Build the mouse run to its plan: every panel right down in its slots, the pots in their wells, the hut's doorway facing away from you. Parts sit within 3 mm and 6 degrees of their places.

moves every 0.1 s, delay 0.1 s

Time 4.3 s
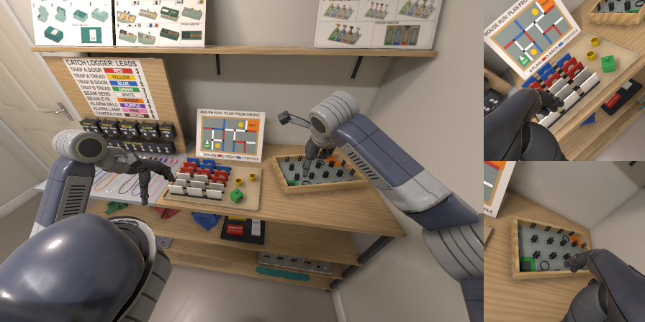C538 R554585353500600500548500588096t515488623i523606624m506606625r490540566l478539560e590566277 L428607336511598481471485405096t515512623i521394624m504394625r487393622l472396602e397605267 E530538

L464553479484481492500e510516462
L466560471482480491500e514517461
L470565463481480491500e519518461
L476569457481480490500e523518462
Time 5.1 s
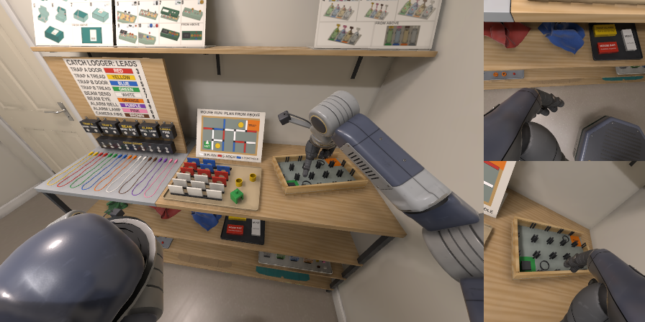C538 R554585353500600500548500588096t515488623i523606624m506606625r490540566l478539560e590566277 L413663301561564454510436424096t515512623i521394624m504394625r487393622l472396602e418621235 E530538

R501500499 L527560451484487488500
L534553456485489488500
L539546462487491488500
L541540468489493489500
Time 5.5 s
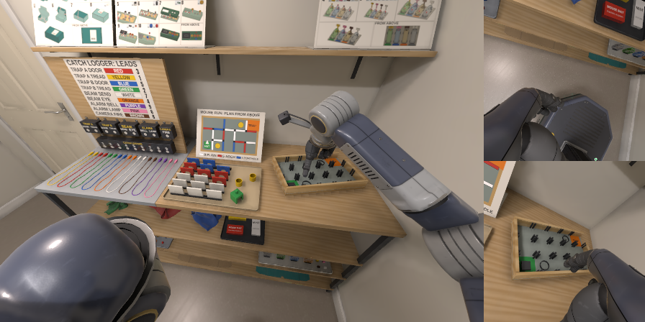C538 R554585353500600500548500588096t515488623i523606624m506606625r490540566l478539560e590566277 L428687282580539455507418443096t515512623i521394624m504394625r487393622l472396602e434627229 E530538

L541533475490494490500e529511499
L538526481492496491500e526510503
L534520486494497493500e522508504
L529516490495498494500e517506503
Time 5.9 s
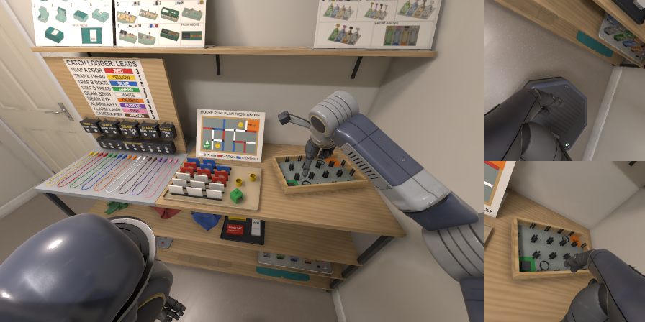C538 R554585353500600500548500588096t515488623i523606624m506606625r490540566l478539560e590566277 L446699273588521457499411454096t515512623i521394624m504394625r487393622l472396602e445631230 E530538

L523512494496498495500e512505504
L516508496498499497500e509503503
L509504498499500498500e506502502
L503501498
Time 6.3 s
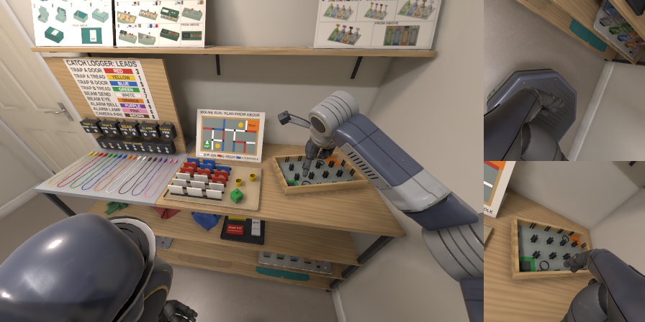C538 R554585353500600500548500588096t515488623i523606624m506606625r490540566l478539560e590566277 L453702272590514458494410457096t515512623i521394624m504394625r487393622l472396602e449633231 E530538

hold
L500499499
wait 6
R501500498
R503504496500501499500
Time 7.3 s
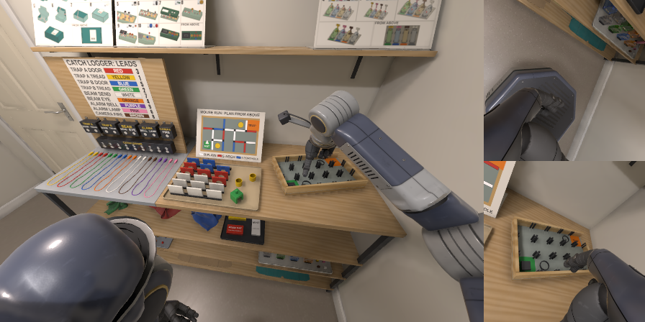C538 R554585353500600500548500588096t515488623i523606624m506606625r490540566l478539560e590566277 L454702272590514458494410457096t515512623i521394624m504394625r487393622l472396602e449633231 E530538

R508511493501503498500
R514520488501504497500e515508490
R519529481501505497500e522511484
R521537474501506497500e525515480
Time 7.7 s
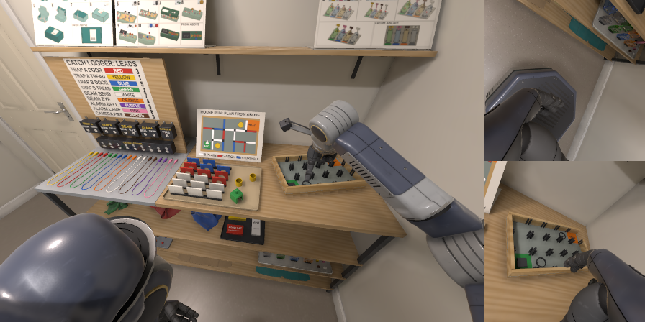C538 R559592350504600501552498585096t515488623i523606624m506606625r490540566l478539560e596570273 L454702271590514458494410458096t515512623i521394624m504394625r487393622l472396602e449633231 E530538

R521543467501507497500e526518476
R518545461500506498500e525520473
R513545457499505500500e523521471
R507543454499505502500e521519470 L500500499
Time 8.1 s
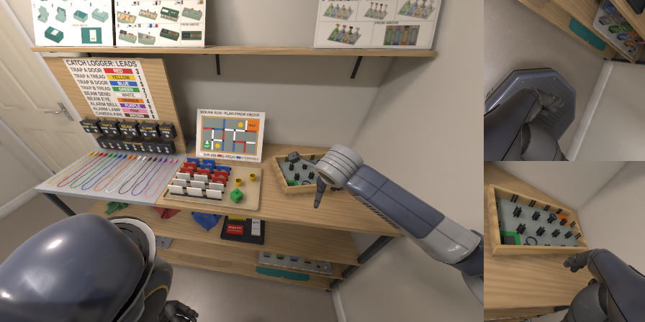C538 R567611335507600501560495580096t515488623i523606624m506606625r490540566l478539560e608579261 L453702272590514458494410457096t515512623i521394624m504394625r487393622l472396602e449633231 E530538

R503538454499504503500e518517471
R499530458499503503500e514516474
R497522466499502504500e509512479
R496515475499502503500e507508485
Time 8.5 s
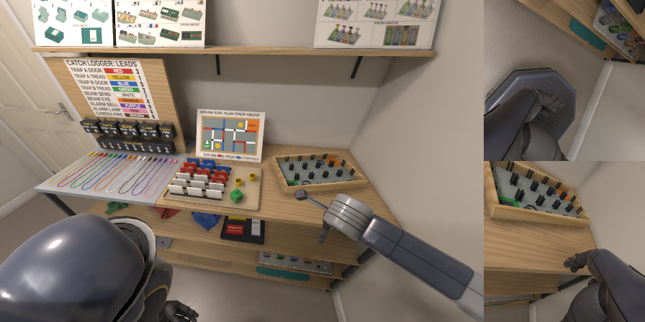C538 R568626317503600501564498577096t515488623i523606624m506606625r490540566l478539560e614586250 L453702272590514458494410457096t515512623i521394624m504394625r487393622l472396602e449633232 E530538

R497508486499501502500e503506492
R498502495e502502497
hold
R500499499
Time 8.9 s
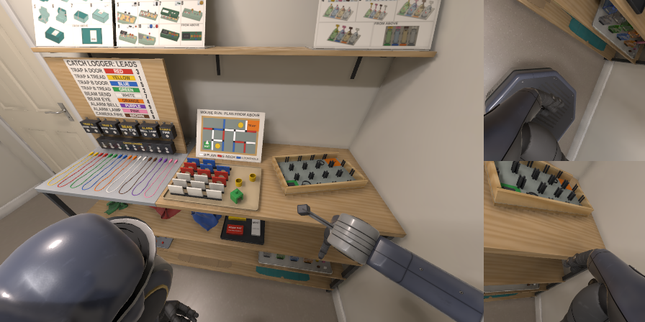C538 R567629312500600500565500576096t515488623i523606624m506606625r490540566l478539560e615587248 L454702272590514458494410457096t515512623i521394624m504394625r487393622l472396602e449633232 E530538

hold
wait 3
R499499498
hold
hold
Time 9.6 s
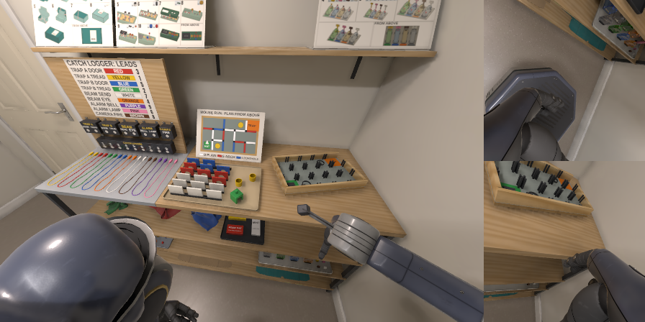C538 R567629311500600500565500576096t515488623i523606624m506606625r490540566l478539560e615587248 L454702272590514458494410457096t515512623i521394624m504394625r487393622l472396602e449633231 E530538

hold
B503501504
B509504514
B518508527
B527512540
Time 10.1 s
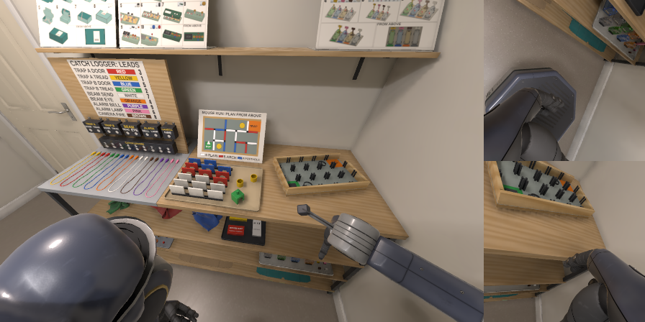C538 R567629312500600500565500576096t515488623i523606624m506606625r490540566l478539560e615587253 L453702273590514458494410457096t515512623i521394624m504394625r487393622l472396602e449633234 E530538

B535516552
B541519562
B545522568
B547523572
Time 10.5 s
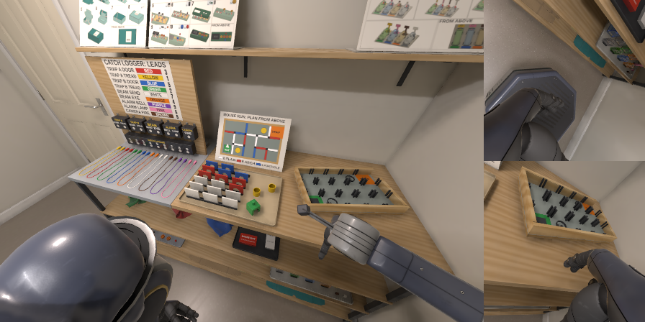C538 R567629312500600500565500576096t515488623i523606624m506606625r490540566l478539560e614587254 L453702272590514458494410457096t515512623i521394624m504394625r487393622l472396602e449633233 E530538

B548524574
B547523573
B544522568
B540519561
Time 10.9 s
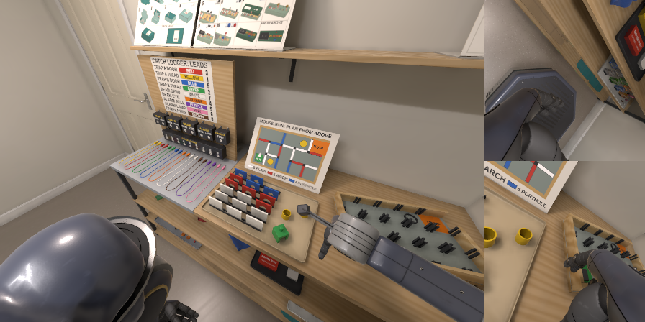C538 R567629311500600499565501576096t515488623i523606624m506606625r490540566l478539560e614587253 L453702271590514458494410458096t515512623i521394624m504394625r487393622l472396602e449633232 E530538

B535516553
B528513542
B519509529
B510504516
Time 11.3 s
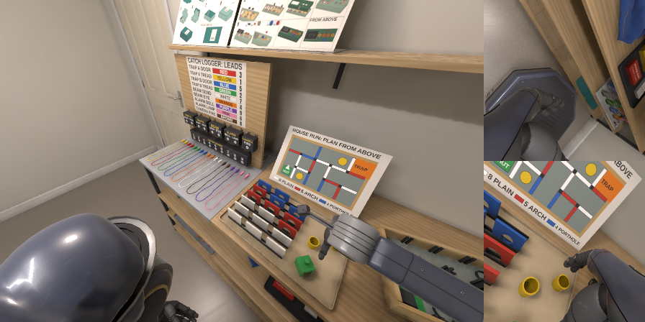C538 R567629311500600499565501576096t515488623i523606624m506606625r490540566l478539560e615587249 L453702271590514458494410458096t515512623i521394624m504394625r487393622l472396602e449633231 E530538

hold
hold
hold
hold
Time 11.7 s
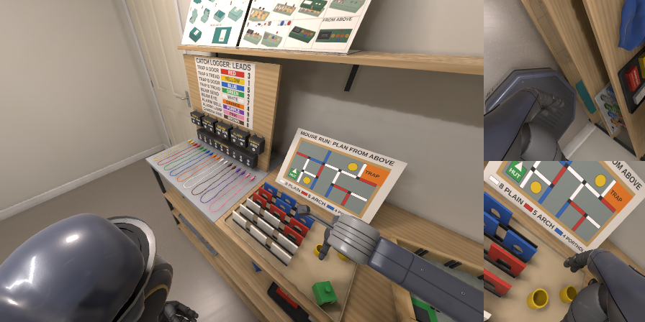C538 R567629311500600500565500576096t515488623i523606624m506606625r490540566l478539560e615587248 L453702272590514458494410457096t515512623i521394624m504394625r487393622l472396602e449633232 E530538

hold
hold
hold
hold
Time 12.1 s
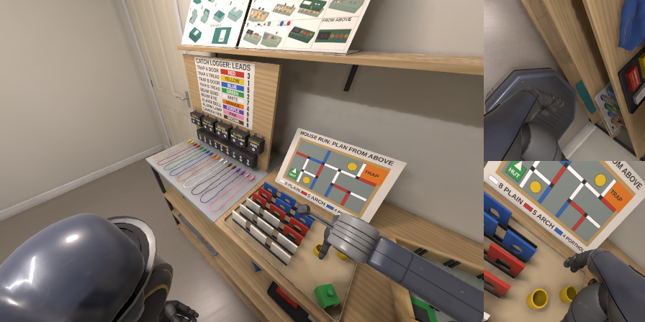C538 R567629311500600499565500576096t515488623i523606624m506606625r490540566l478539560e615587248 L454702272590514458494410458096t515512623i521394624m504394625r487393622l472396602e449633231 E530538

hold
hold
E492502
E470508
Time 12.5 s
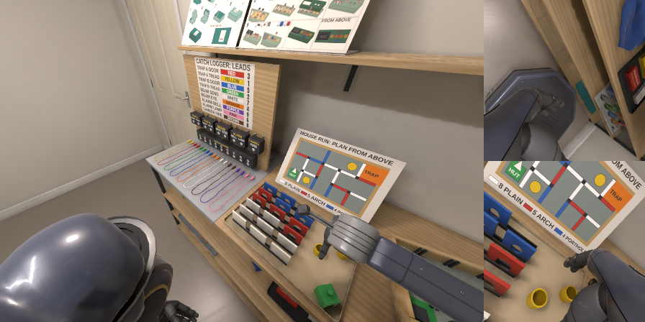C538 R567629311500600500565500576096t515488623i523606624m506606625r490540566l478539560e615587248 L453702272590514458494410457096t515512623i521394624m504394625r487393622l472396602e449633231 E530538

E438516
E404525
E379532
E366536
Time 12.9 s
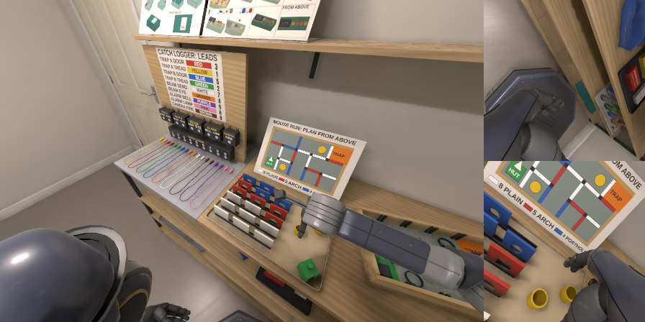C542 R541628327500600500541500591096t515488623i523606624m506606625r490540566l478539560e605586280 L443700257598514485506410457096t515512623i521394624m504394625r487393622l472396602e450631217 E513542

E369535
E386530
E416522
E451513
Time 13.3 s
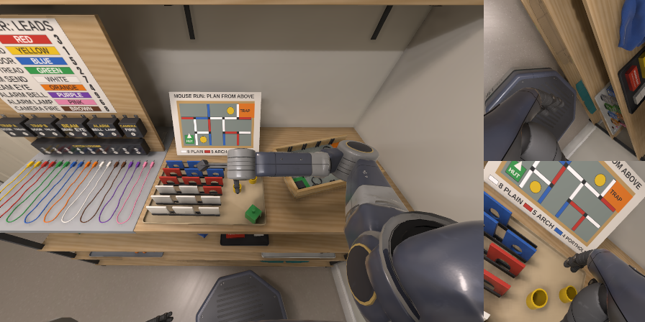C551 R483624335500600500488500599096t515488623i523606624m506606625r490540566l478539560e562582328 L436697224591514538527410467096t515512623i521394624m504394625r487393622l472396602e463628194 E482550

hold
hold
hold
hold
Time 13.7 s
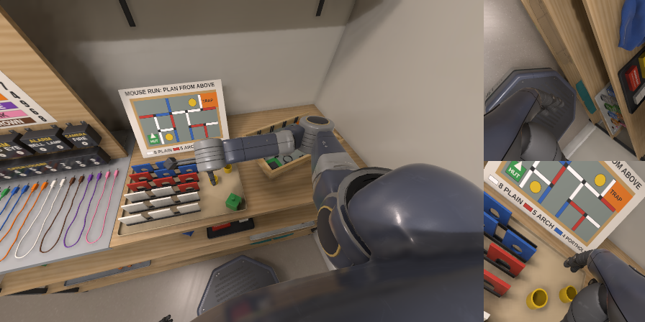C552 R471624333500600500476500597096t515488623i523606624m506606625r490540566l478539560e550582335 L437697217586514549531410470096t515512623i521394624m504394625r487393622l472396602e467627190 E475552

hold
hold
R498501504500495500500t500505501i500491501m500494500
R496503509500488500500t500512501i500485501m500488500
R494506514500484500500t500512501i500487500m500488500
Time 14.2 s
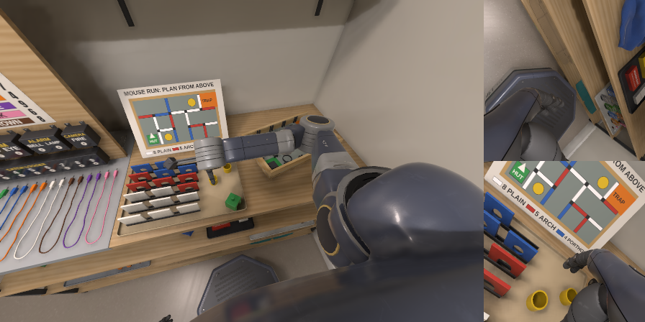C552 R470624335501600500468500595089t515494624i523596626m506600625r490540566l478539560e552581335 L437697217586514549531410470096t515512623i521394624m504394625r487393622l472396602e467627190 E475552

R493510515500483501500t500513500i501489500m500488500
R496520509500488501500t500512500i501488500m500488500e514505496
R499529503501495501500t500513500i500487500m500488500e508510495
R500527500t500512500i500488500m500488500
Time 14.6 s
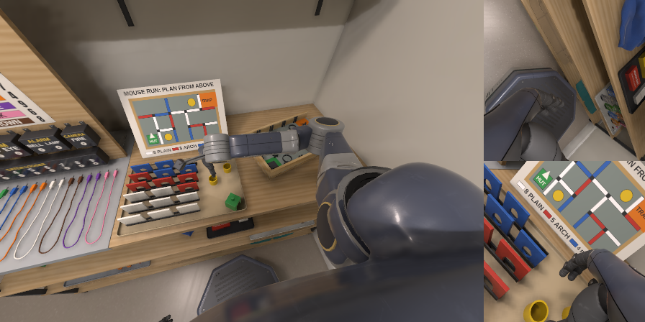C552 R467633339500600500452500587057t515510624i524580625m506584625r490540566l478539560e557583333 L437697217586514549531410470096t515512623i521394624m504394625r487393622l472396602e467627190 E475552

R500520499t500511500i500488500m500488500
R500511499500500500500t500510500i500488500m500488500
Rt500509500i500488500m500488500
Rt500510500i500494500m500488500
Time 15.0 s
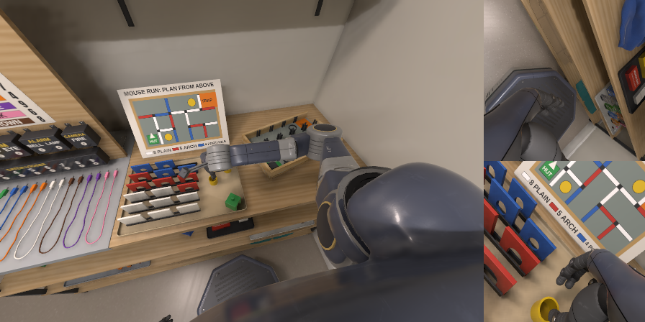C552 R467639339500600500451500587029t515523624i524565626m506569626r490540566l478539560e558587332 L437697217586514549531410470096t515512623i521394624m504394625r487393622l472396602e467627190 E475552

Rt500510500i500496500m500494500
Rt500504500m500496500
Rt500504500
Rt500503499i499497499m500497499l501500499
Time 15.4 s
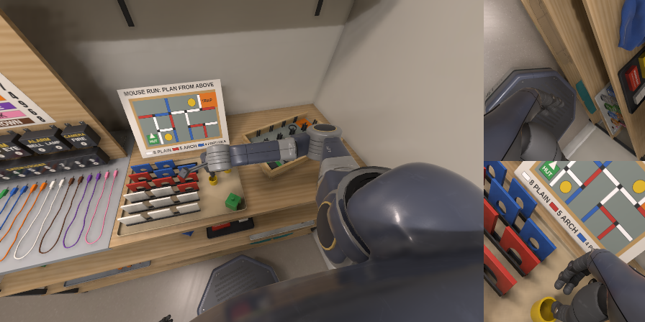C552 R467639339500600500451500587015t515531625i524561626m506561626r490540566l478539560e558587332 L437697217586514549531410470096t515512623i521394624m504394625r487393622l472396602e467627190 E475552

Rt500507498i499496499m500495498r500500497l501500498
Rt500501500i500501500m501500500r500499500l501500500
Ri501502501m500502501r500500501
Rm500502501l500500501
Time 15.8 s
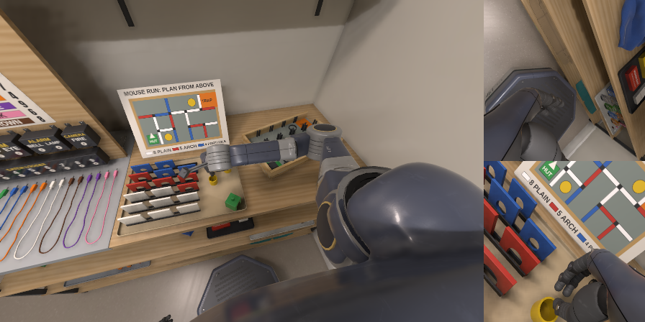C552 R467639339500600500451500587011t515534624i524560625m507560625r490540566l479539559e558587332 L437697217586514549531410470096t515512623i521394624m504394625r487393622l472396602e467627190 E475552

hold
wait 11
R501509498t500505500i500493500m500495500
R500517497500499500500
R500516497t500505500i499492499m500495500
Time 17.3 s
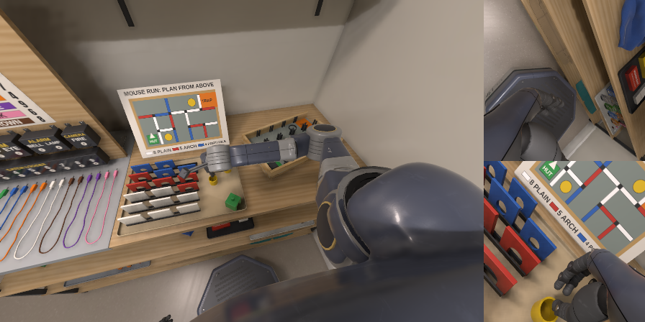C552 R467642339500600500451500587007t515535624i524557626m506558626r490540566l479539560e558589331 L437697217586514549531410470096t515512623i521394624m504394625r487393622l472396602e467627190 E475552

R501510498t500505500i499494499m500495500
Rt500504500m500495500
R501501499t500501499i500499499m500499499
Rt500504498i499498499m500499499r500500498l500500498
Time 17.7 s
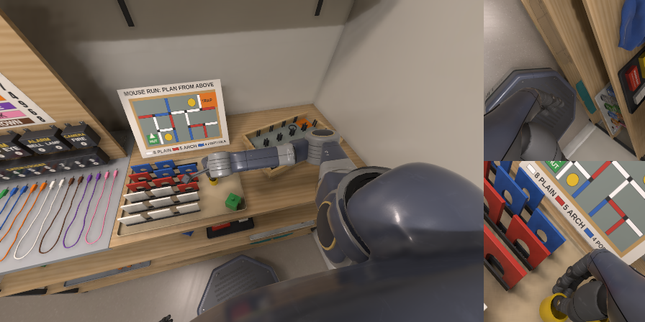C552 R467645339500600500451500587000t515539625i524552626m506553626r490540566l479539560e558590330 L437697217586514549531410470096t515512623i521394624m504394625r487393622l472396602e467627190 E475552

R500499499r500500497
R500491500t501505499i499496499m500498499r500500497l500500497e499494503
R500480500m500497499r500500497e499489505
R501465499l500501498e499483507
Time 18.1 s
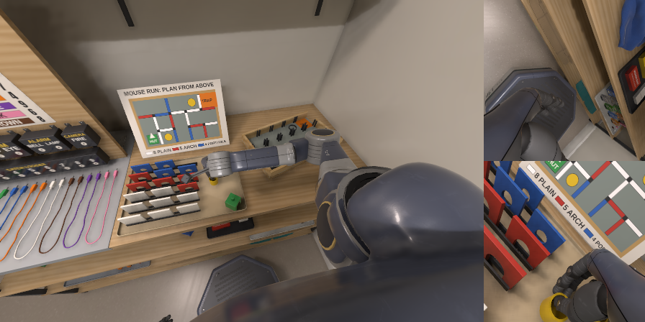C552 R467643339500600500451500587000t515539624i524552626m507553625r490540563l479539557e558588331 L437697217586514549531410470096t515512623i521394624m504394625r487393622l472396602e467627190 E475552

R502455499r500501498e500479508
R510461502e508481504
R521474507e521487498
R537487513e540493489
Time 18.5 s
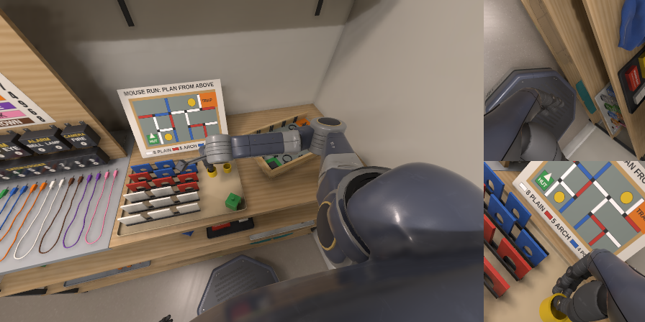C552 R470627340500600500451500587000t515539625i524551626m507552625r490541561l478540556e562580333 L437697217586514549531410470096t515512623i521394624m504394625r487393622l472396602e467628190 E475552

R551496517e555496479
R560499520e561495469
R562500521499501500500e560495462
R562500521e556495456
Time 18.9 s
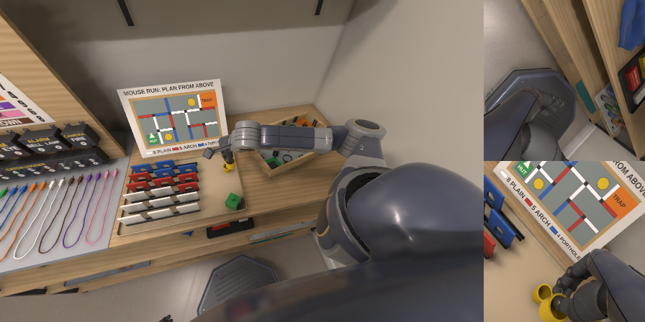C552 R492625348500600500451500587000t515539625i524551626m507552625r490541561l478540556e587578321 L437696217586514549531410470096t515512623i521394624m504394625r487393622l472396602e467627190 E475552

R562500521e548492454
R562499521e540490454
R562499521e533490455
R562500521e526491458
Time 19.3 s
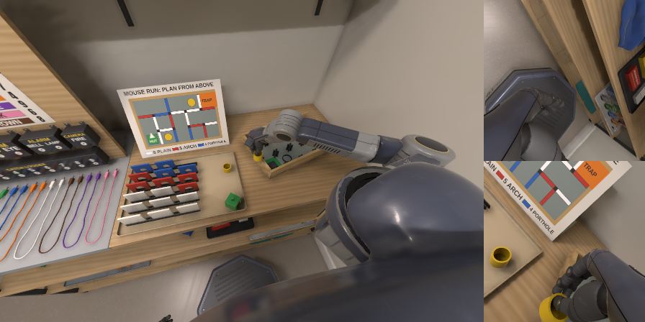C552 R519625358500600499451501587000t515539625i524551626m507552625r490541561l478540556e606574301 L437697217586514549531410470096t515512623i521394624m504394625r487393622l472396602e467627190 E475552

R561500521e519493464
R554499518e513495472
R544500515e508498480
R527505509e503501490
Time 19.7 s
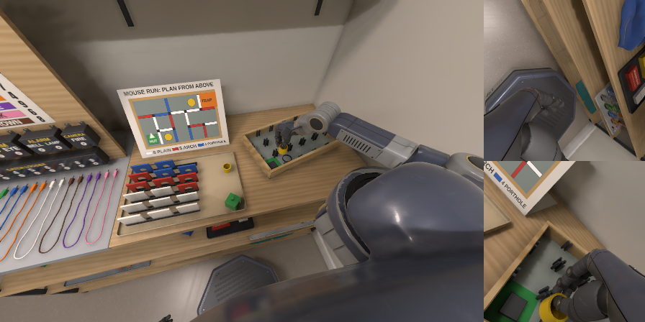C552 R544625367500600499452501588000t515539625i524551626m507552625r490541561l478540556e612572288 L437696217586514549531410470096t515512623i521394624m504394625r487393622l472396602e467627190 E475552

R512510504501501500500
R504512501
R500511499
R499507499
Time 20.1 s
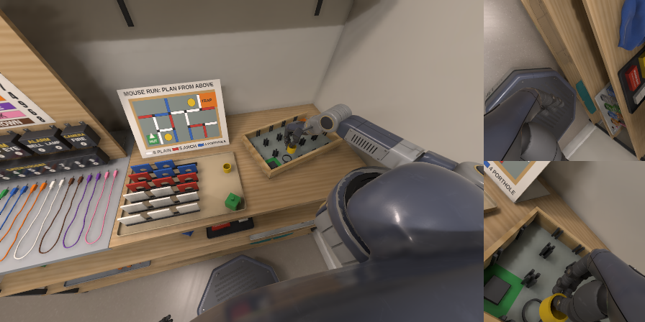C552 R550629370500600500452500588000t515539625i524551626m507552625r490541561l478540556e612575286 L437697217586514549531410470096t515512623i521394624m504394625r487393622l472396602e467627190 E475552

hold
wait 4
R499499499
hold
R499499499
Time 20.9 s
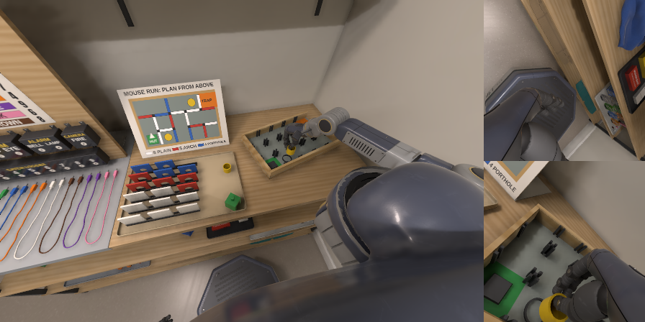C552 R549631370500600500452500588000t515539625i524551626m507552625r490541561l478540556e612576287 L437697217586514549531410470096t515512623i521394624m504394625r487393622l472396602e467627190 E475552

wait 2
R498508500495500499500
R496518500491500499500
R496521501491500498500
R498519501493500497500
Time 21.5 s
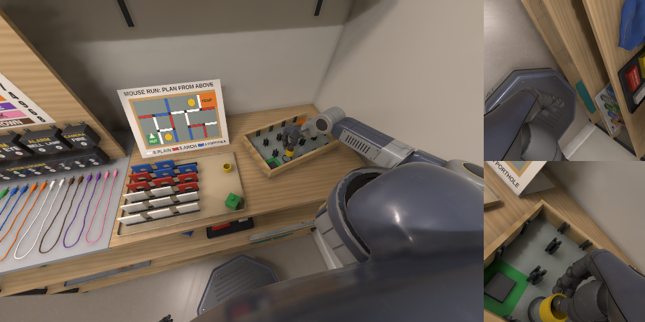C552 R548636370501600491452508588000t515539625i524551626m507552625r490541561l478540556e610576292 L437697217586514549531410470096t515512623i521394624m504394625r487393622l472396602e467627190 E475552

R499513500
R500507499e499500502
R500503499
R500501499
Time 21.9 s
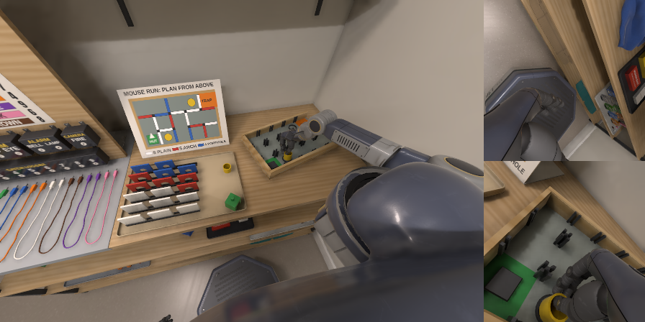C552 R548641370503599487453513587000t515539625i524551626m507552625r490541561l478540556e609577294 L437697217586514549531410470096t515512623i521394624m504394625r487393622l472396602e467627190 E475552

R499501500t502506498m499499499l500500499
R498501501
R498501501501500500500
R499501500502500501500
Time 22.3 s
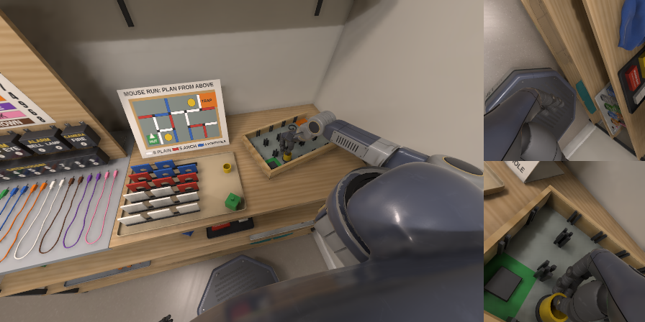C552 R548642370503599487453513587000t515540624i524552626m506553625r490541561l478540555e608578295 L437697217586514549531410470096t515512623i521394624m504394625r487393622l472396602e467628190 E475552

R501501498505500503500
R502501496507500504500
R502501495507500504500
R501501495506500503500
